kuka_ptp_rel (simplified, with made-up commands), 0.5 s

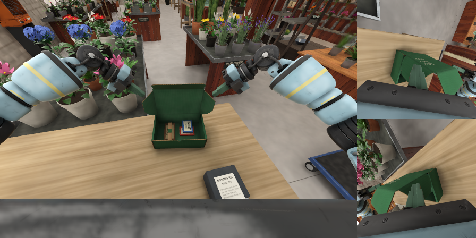R joints 97 39 -64 77 -75 76 -140, 607 -166 210, 8 64 -76, -10 -76 -65, 0. L joints 104 42 -75 79 -69 69 -139, 604 166 211, 10 -63 -77, 11 -76 64, 0. Torso joints 440. Base. Head 0 50. Camera 173 0 547, 64 0 -77, 0 -100 0

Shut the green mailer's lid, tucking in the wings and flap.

R: PTP_REL {A1 0.48, A2 -1.53, A3 -0.37, A4 -0.94, A5 -0.54, A6 0.02, A7 0.38}
L: PTP_REL {A1 0.15, A2 -1.08, A3 -0.19, A4 -0.25, A5 -0.64, A6 -0.58, A7 1.27}
